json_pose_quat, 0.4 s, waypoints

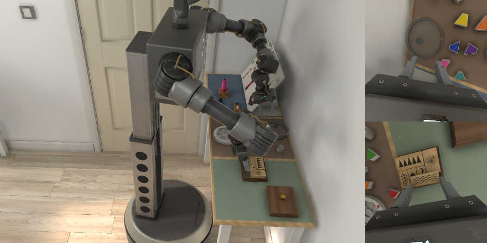R 402 -118 73, 34 6 -94, 17 -98 0, 68. L 481 246 113, 33 -1 -94, -93 -18 -33, 47. Base. Camera 315 -1300 1285, -14 75 -65, 98 21 3
{"right": {"position": [0.402, -0.118, 0.073], "rotation": [0.016, -0.980, -0.085, -0.176], "gripper": 0.068}, "left": {"position": [0.481, 0.246, 0.113], "rotation": [0.106, -0.757, 0.631, -0.133], "gripper": 0.047}, "base": [0.000, 0.000, 0.000]}

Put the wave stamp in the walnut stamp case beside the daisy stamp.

{"right": {"position": [0.399, -0.130, 0.067], "rotation": [0.016, -0.981, -0.086, -0.176], "gripper": 0.058}, "left": {"position": [0.481, 0.247, 0.113]}}
